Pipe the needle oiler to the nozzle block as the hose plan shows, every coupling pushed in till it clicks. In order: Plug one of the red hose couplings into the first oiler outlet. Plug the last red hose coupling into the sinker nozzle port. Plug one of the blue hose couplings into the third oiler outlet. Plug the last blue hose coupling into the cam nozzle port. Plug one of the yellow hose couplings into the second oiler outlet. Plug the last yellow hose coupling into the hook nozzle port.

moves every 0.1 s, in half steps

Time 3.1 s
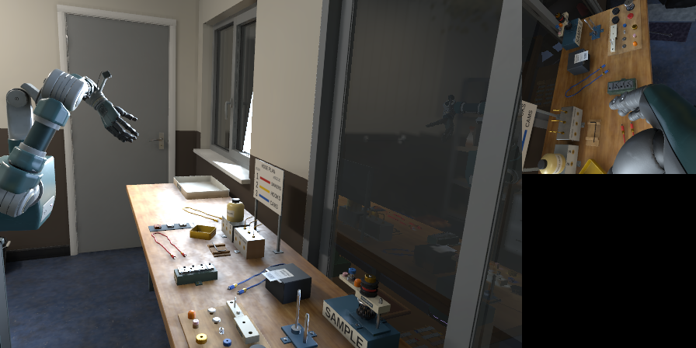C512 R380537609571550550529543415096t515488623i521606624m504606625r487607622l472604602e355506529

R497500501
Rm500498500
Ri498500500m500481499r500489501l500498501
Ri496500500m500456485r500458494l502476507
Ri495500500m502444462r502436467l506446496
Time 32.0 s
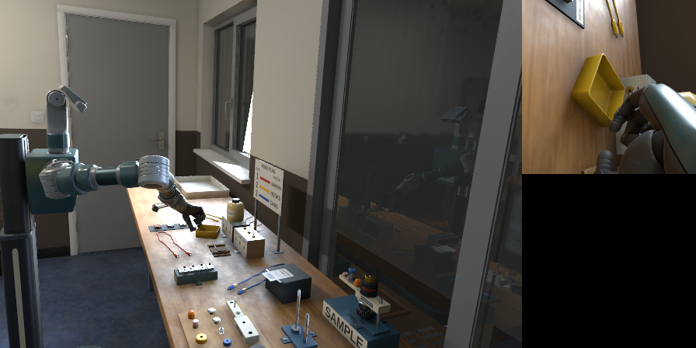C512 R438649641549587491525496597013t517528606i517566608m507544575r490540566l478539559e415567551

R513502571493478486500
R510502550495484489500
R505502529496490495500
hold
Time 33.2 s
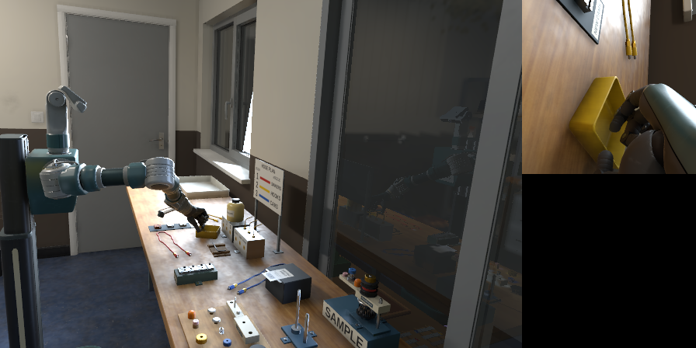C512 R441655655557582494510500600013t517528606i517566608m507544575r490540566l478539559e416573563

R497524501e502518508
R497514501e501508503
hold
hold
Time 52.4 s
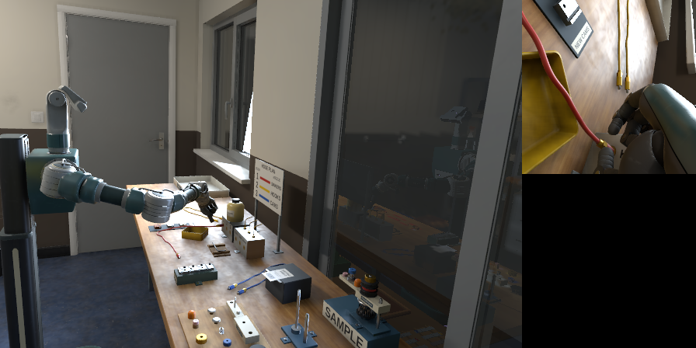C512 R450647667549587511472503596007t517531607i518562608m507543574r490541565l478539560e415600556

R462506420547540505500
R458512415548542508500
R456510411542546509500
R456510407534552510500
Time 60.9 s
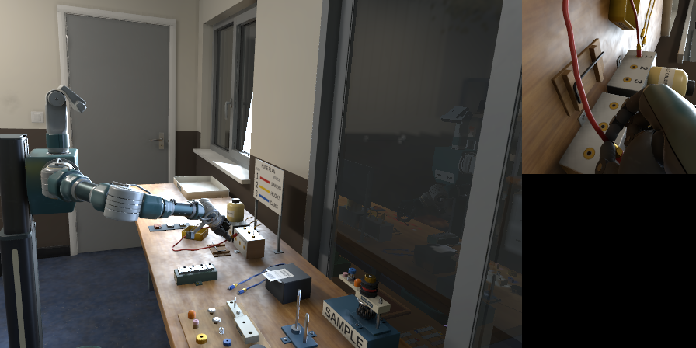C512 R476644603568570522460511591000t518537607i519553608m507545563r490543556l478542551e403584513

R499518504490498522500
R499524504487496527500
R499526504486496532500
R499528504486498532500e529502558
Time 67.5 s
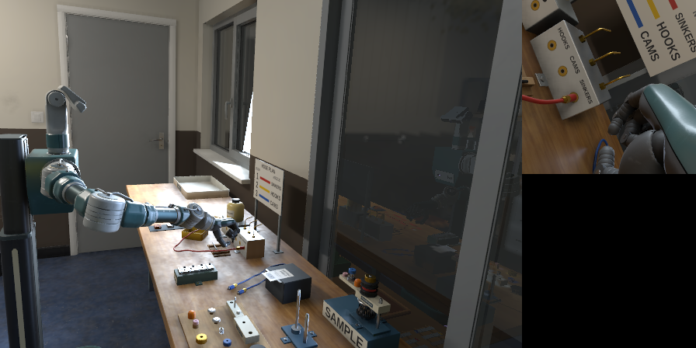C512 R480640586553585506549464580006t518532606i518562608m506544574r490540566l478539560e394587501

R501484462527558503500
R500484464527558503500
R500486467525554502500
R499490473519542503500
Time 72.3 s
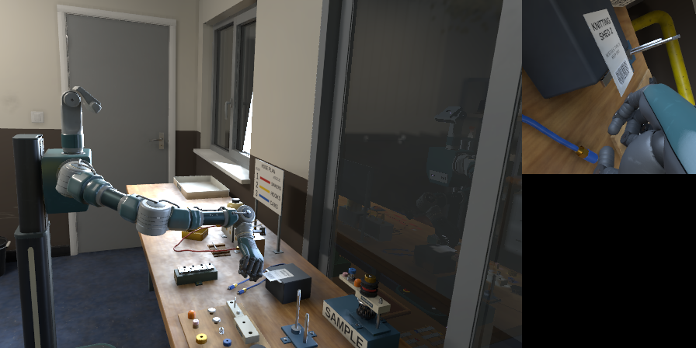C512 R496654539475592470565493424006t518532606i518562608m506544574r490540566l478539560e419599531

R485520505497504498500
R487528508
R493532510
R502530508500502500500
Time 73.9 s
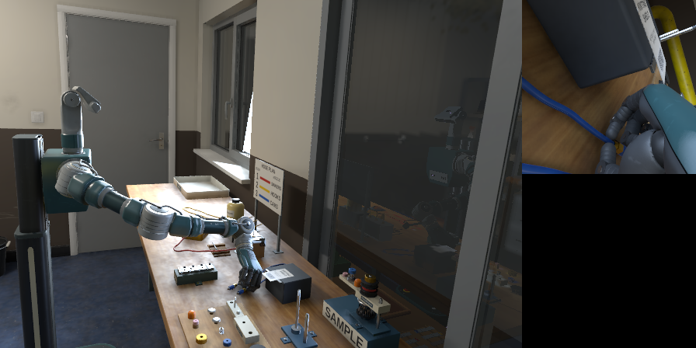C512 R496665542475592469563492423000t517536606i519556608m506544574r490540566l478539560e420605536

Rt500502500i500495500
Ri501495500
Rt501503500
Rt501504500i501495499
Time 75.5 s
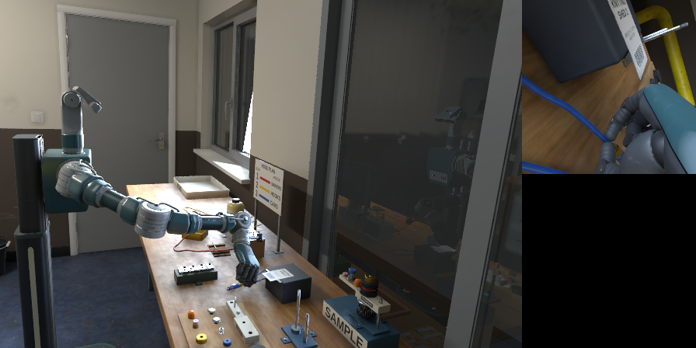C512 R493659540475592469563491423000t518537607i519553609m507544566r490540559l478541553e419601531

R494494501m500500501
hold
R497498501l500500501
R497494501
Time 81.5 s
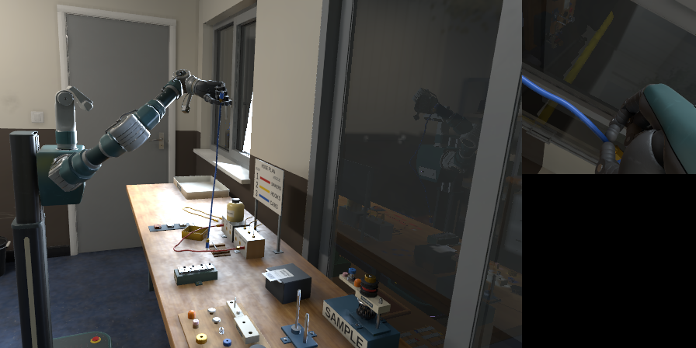C512 R465510586538526411591504540000t518537607i519553608m507545563r490543556l478542551e393538559

hold
hold
hold
hold
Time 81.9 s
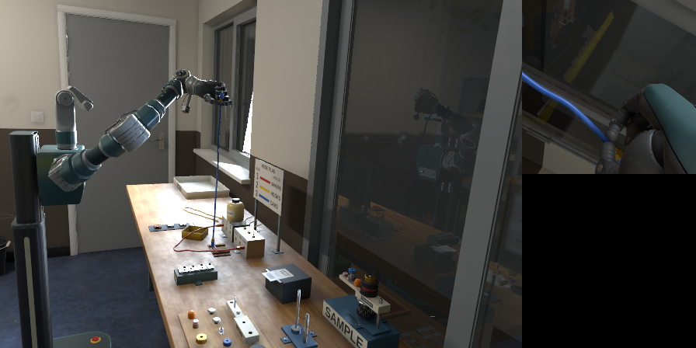C512 R465510586538526411591504540000t518537607i519553608m507545563r490543556l478542551e393538559

hold
hold
hold
hold
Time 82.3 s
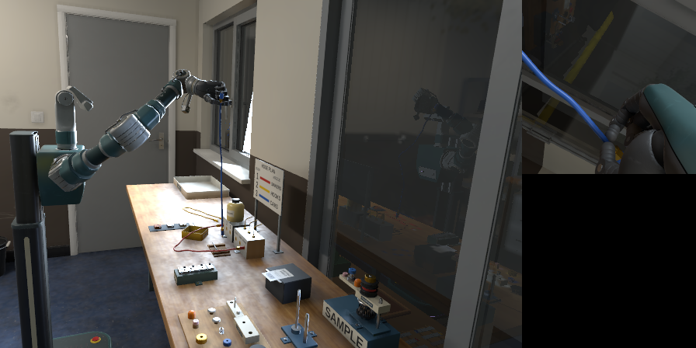C512 R465510586538526411591504540000t518537607i519553608m507545563r490543556l478542551e393538559

hold
hold
hold
R492506504500496500500
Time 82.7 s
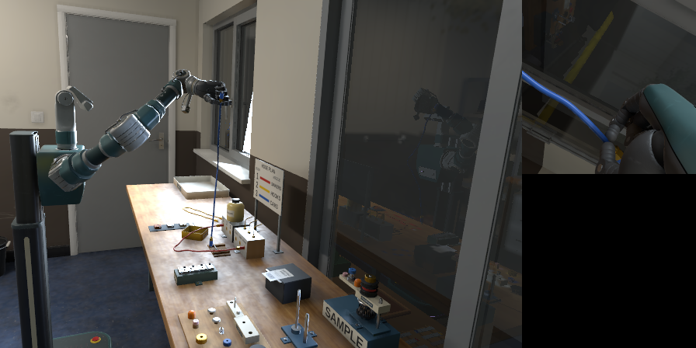C512 R465510586538526411591504541000t518537607i519553608m507545563r490543556l478542551e393538559

R487514508500494500500
R485520509502492501500
R483524511502490501500
R476542518502484501500
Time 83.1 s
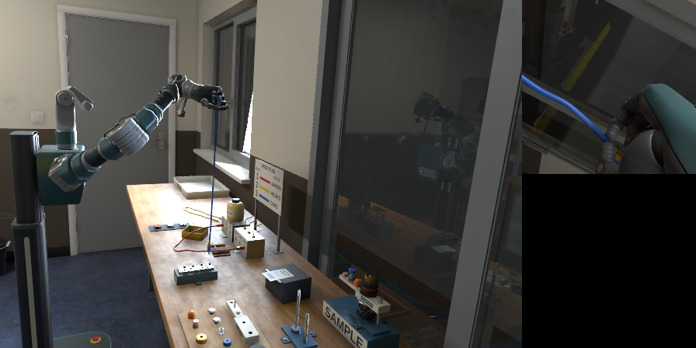C512 R463514587543527414589504546000t518537607i519553608m507545563r490543556l478542551e393540555

R467564528503476502500
R460586536504466505500t501509496
R454602541504460505500t501510495i502491495e491556437
R450610543504458505500t501511494i502490494e485558435
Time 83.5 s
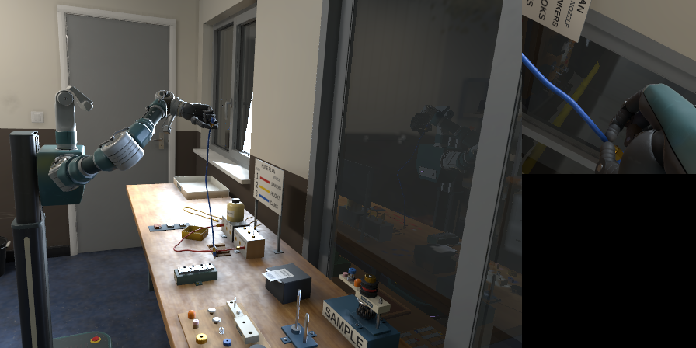C512 R455535596564530430573505568000t518537607i519553608m507545563r490543556l478542551e392550544

R450614546504456508500t501513493i502489493e484560441
R456616548505456511500t502514492i503487492e483562446
R461616548503456509500t502515491i503486490e479560448
R464616548503456509500e476558453
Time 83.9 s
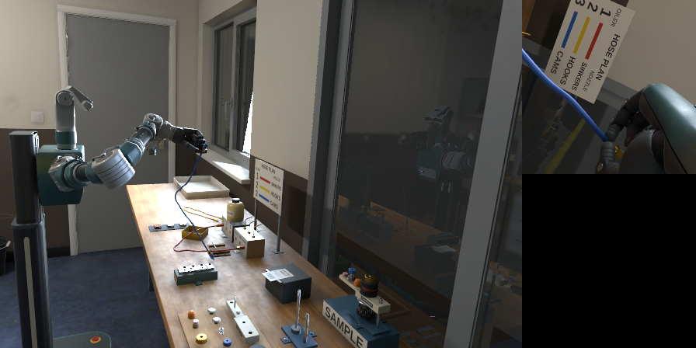C512 R448557606580535451550507586000t518537607i519553608m507545563r490543556l478542551e389563532

R465618549503458509500e474552456
R470618550502458511500t502515491
R477620549501458513500
R484620549501458513500
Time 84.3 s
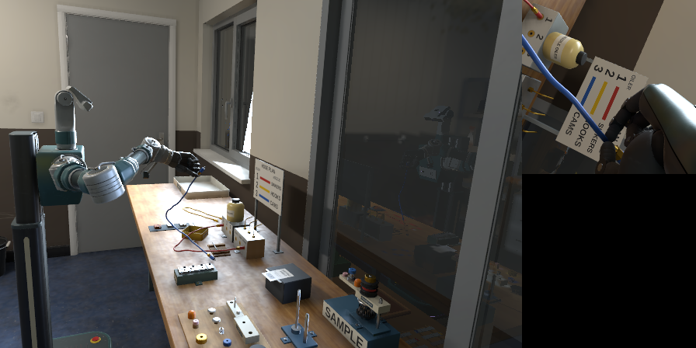C512 R442583617588542478521508597000t518537607i519553608m507545563r490543556l478542551e384573525

R490620551501458513500
R499618552500460514500
R509620552499462516500e509518508
R520618554496464517500e525516524
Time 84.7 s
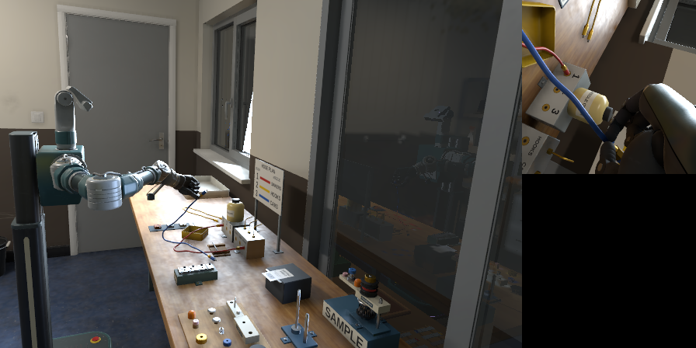C512 R442613630585553506487510599000t518537607i519553608m507545563r490543556l478542551e384580525

R531614551496466517500e536518533
R542608549496470517500
R551596546495476516500
R551576539496482514500
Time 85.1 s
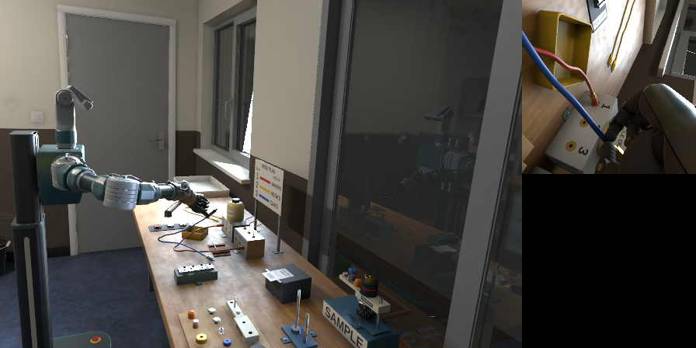C512 R452635641575563520466510593000t518537607i519553608m507545563r490543556l478542551e393582535

R545556530495488511500
R531534518496492507500e527496539
R518518512497496505500e517498525
R506506506t502513492i503488492e508502510
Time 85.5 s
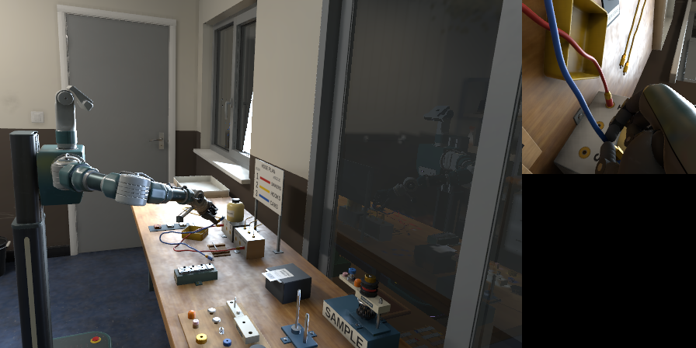C512 R459642645570568522461511591000t518537607i519553608m507545563r490543556l478542551e399582543

Rt501509495i502491495e501504503
Rt501508496i502493496
hold
hold
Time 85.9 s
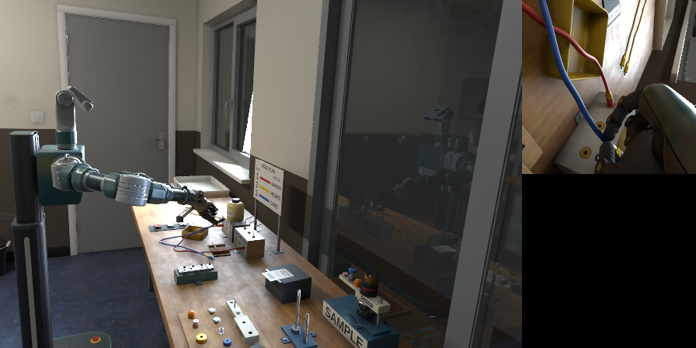C512 R459643645570568522461511591000t519537607i521553609m507545563r490543556l478542551e399582544

Rt500508496
hold
hold
R499504502498500506500
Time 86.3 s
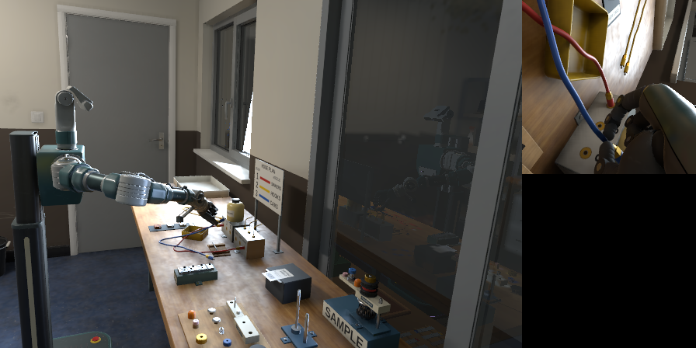C512 R458643645570568522461511591000t519537607i522553609m507545563r490543556l478542551e399582544

R498512503495500511500
R498522506491500521500
R499528504488502528500
R499534504485502533500
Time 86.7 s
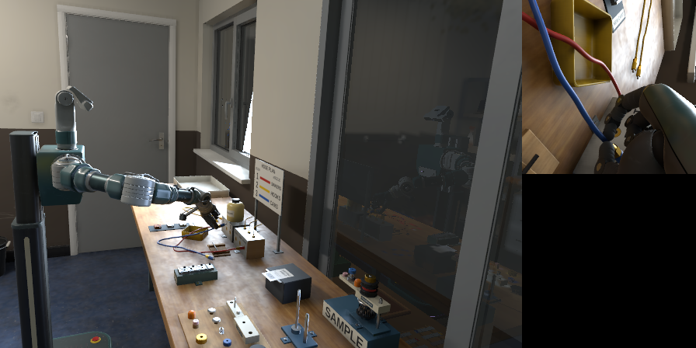C512 R459649645557581516460510591000t519537607i522553609m507545563r490543556l478542551e402584548

R501536506485500533500
R506534509488500526500e520514549
R509528508492500516500e516514542
R506514506e507512522
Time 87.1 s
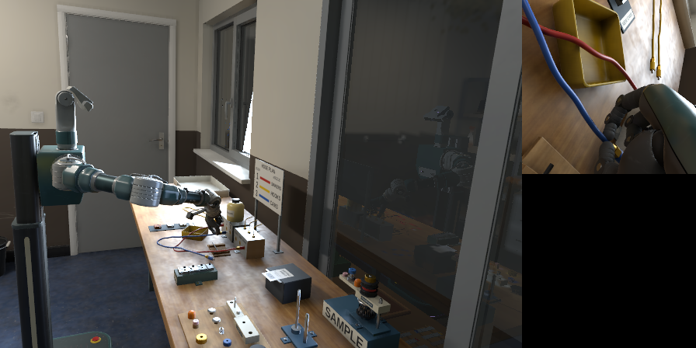C512 R460656647542590509458510590000t519537607i522553609m507545563r490543556l478542551e406587558

Re501504506
R498498499500502500500
hold
R499500502500500500500
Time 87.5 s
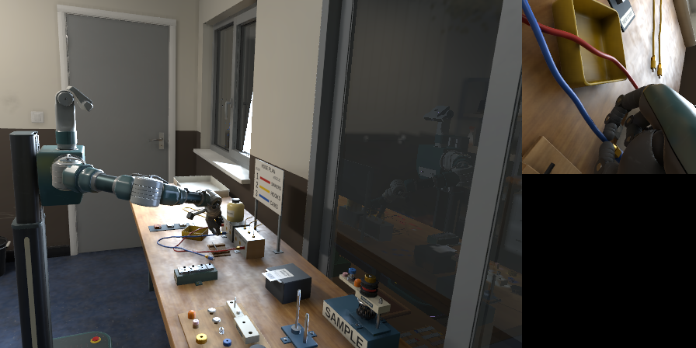C512 R460656647542590509458510590000t519537607i522553609m507545563r490543556l478542551e406587558

hold
R499498502
R505498503
R508498506
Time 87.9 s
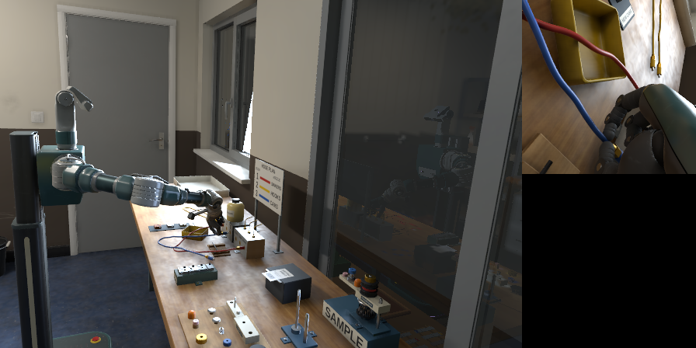C512 R461656647542590509458510590000t519537607i522553609m507545563r490543556l478542551e406587559

R510498507501500498500
R511498505501502496500
R510496507503504492500
R513494509504504491500t500509495i499492495
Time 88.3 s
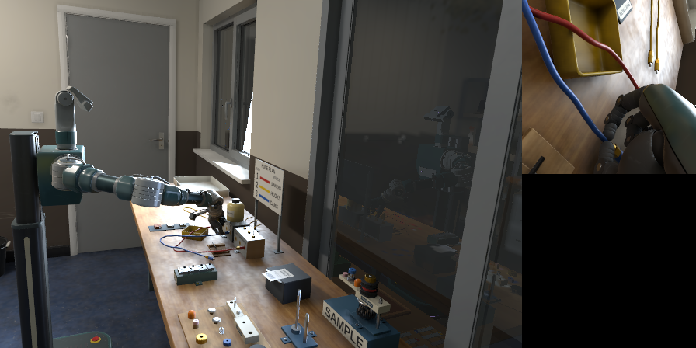C512 R463656648545589510460510591000t519537607i522553609m507545563r490543556l478542551e406588560

R518496509t500510494i499491494
R524496511t500512494i500489493
R527494513502500497500t500513493
R524494514t501514493i501487492
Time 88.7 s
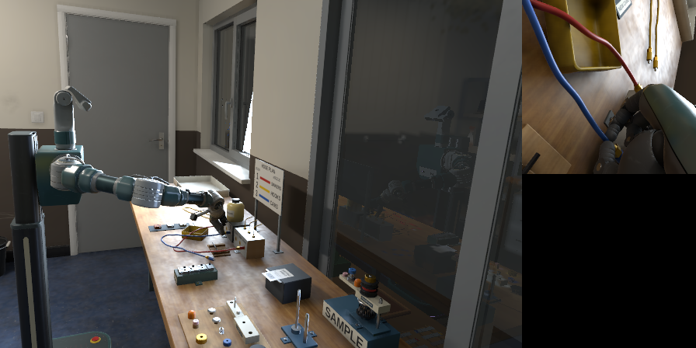C512 R465656649546588510460510591000t519537606i519553607m507545563r490543556l478542551e407589562

R527496513
R524498511t500515492
R522500510i503487492
R523500508
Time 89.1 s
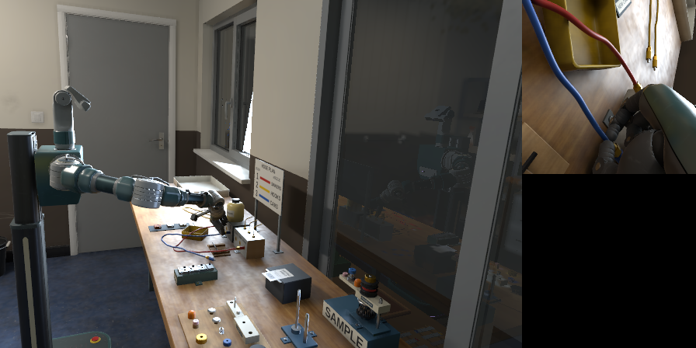C512 R465657649546588511460510591000t520537605i519552607m507545563r490543556l478542551e407590563

R524496507
R521494504
R514494504
R506494502
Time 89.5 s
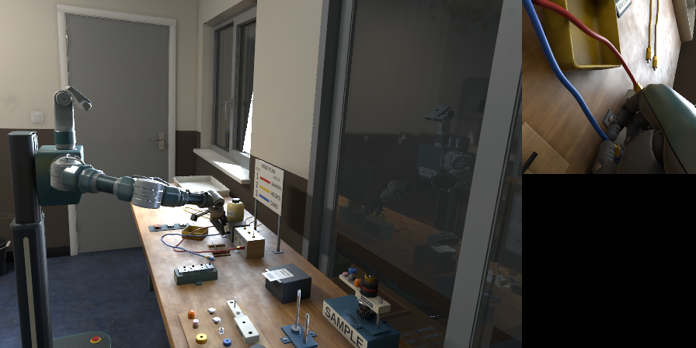C512 R465656649546588511460510591000t520537605i519552607m507545563r490543556l478542551e407590562

R496494499e500490493
R494494498
R496496499
R496496499
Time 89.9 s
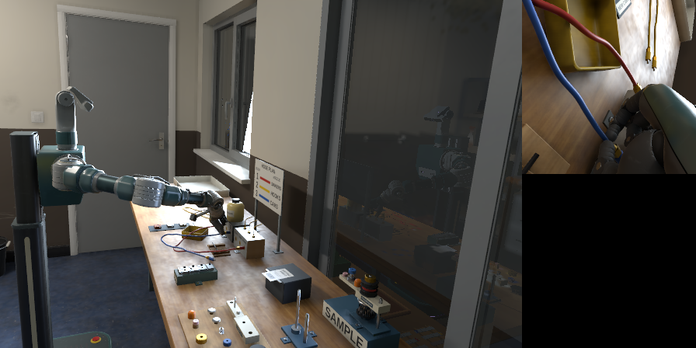C512 R465656649547588511460510591000t519538606i519553608m507545563r490543556l478542551e407588560

hold
Ri503486491
hold
hold
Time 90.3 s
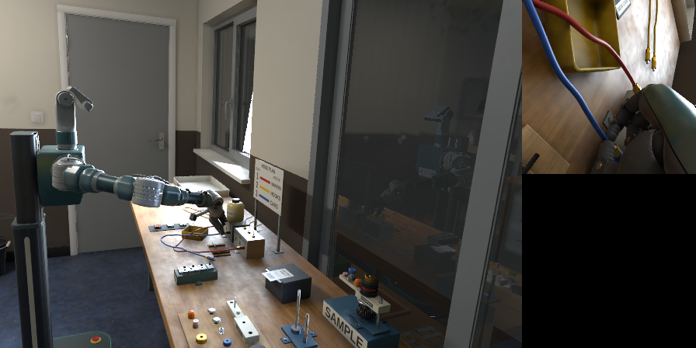C512 R465656649547588511460510591000t519538606i519553608m507545563r490543556l478542551e406588560

Rt500514493i503487492
Rt500512494i502489493r500500501
Rt499506496i501496496m500500503r500500503l501499503
Rt499497499i500505499m500497506r500496506l501497505
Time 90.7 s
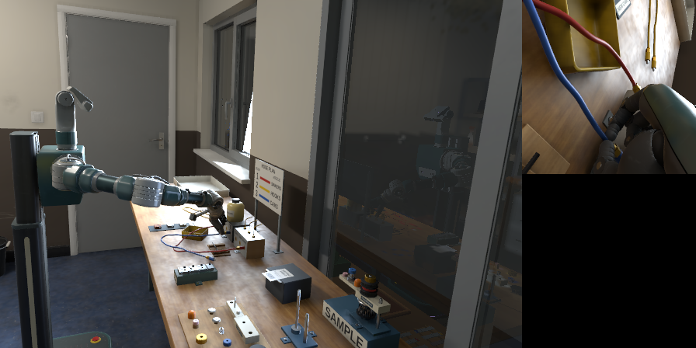C512 R465656649547588511460510591000t519538606i519554608m507545564r490543558l478541552e406588560

Rt498494500i498509500m500499510r500497508l501498507
Rt498493501i499509500
Rt499494501m500500503r500500504l500500504
Rt500498500i500502500m500500502r500500502
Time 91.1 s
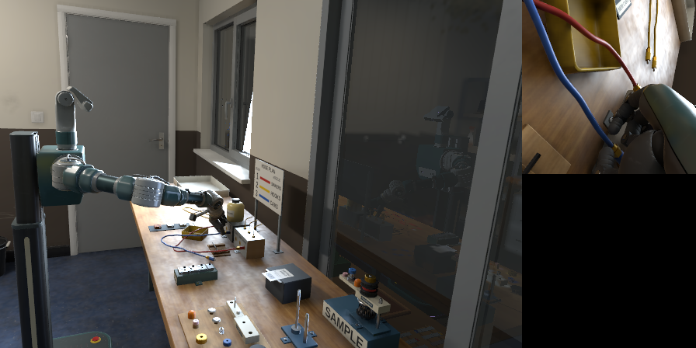C512 R464656649547588511460510591007t517531606i518563608m507543572r490540565l478539559e406588560

hold
R494490501t500501500i500499500r500500501
R491474499
R484458485501506498500
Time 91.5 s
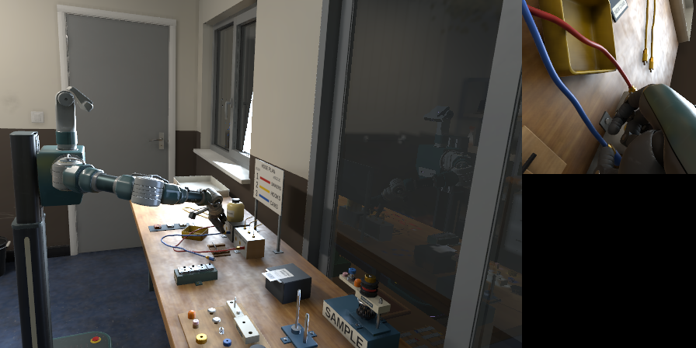C512 R464653648547588511461510592006t518532606i518562608m507543574r490540566l478539559e406587559

R478452461505518496500
R475464436512530493500
R477490418517542492500e456476414
R480510407517548492500
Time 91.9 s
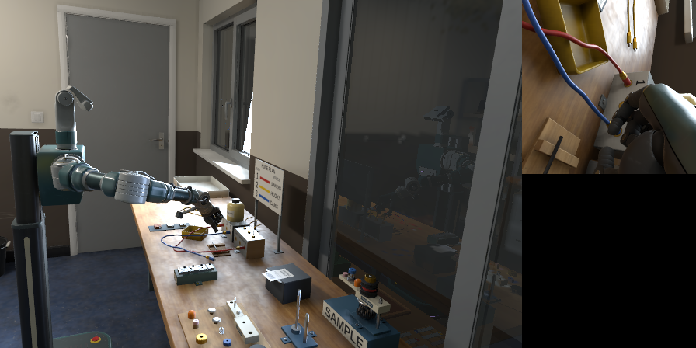C512 R460648633554584506486502599006t517532606i518562608m507543574r490540566l478539559e399580543

R480512410515548495500
R480510415513548499500
R482510414508550498500
R483512410504552498500e442538443
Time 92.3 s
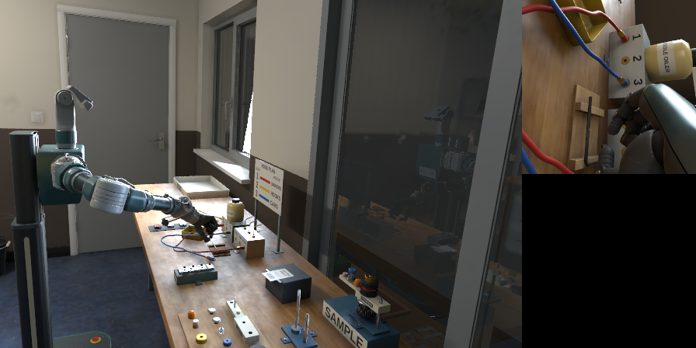C512 R456650613555583493522494597006t517532606i518562608m507543574r490540566l478539559e387583527

R486514416502548497500
R489514437499538497500
R494510462499524497500
R497506483498512499500
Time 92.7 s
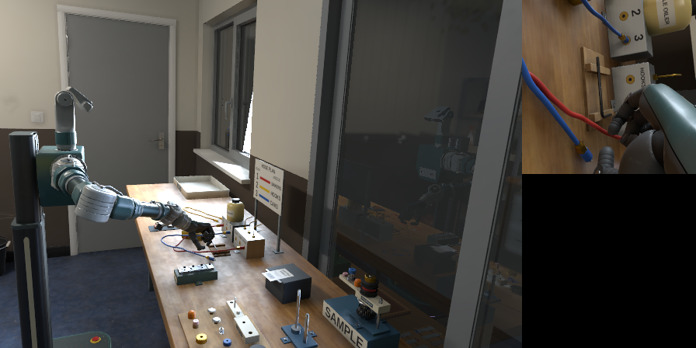C512 R454653601553583481543493590006t517532606i518562608m507543574r490540566l478539559e380587520

hold
hold
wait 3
R499500502
hold
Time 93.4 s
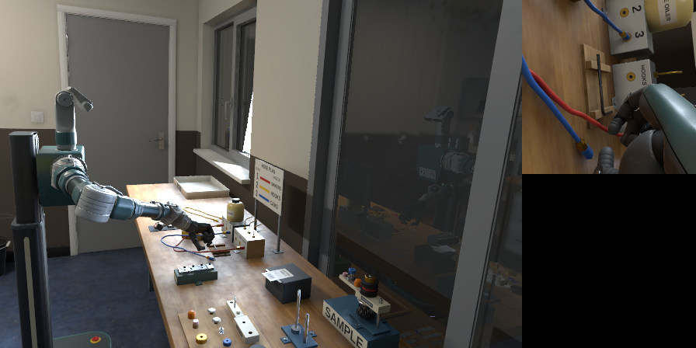C512 R455653600553583480545493589006t517532606i518562608m507543574r490540566l478539559e380587520

hold
hold
R496512502501500503500
R496526502502500504500
R497536505502498504500
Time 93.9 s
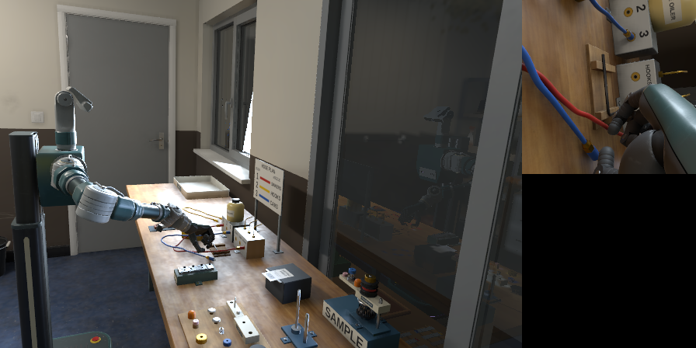C512 R454656600551584480545493589006t517532606i518562608m507543574r490540566l478539559e380588521

R497540505502498504500
R498534503
R497526501
R497512501
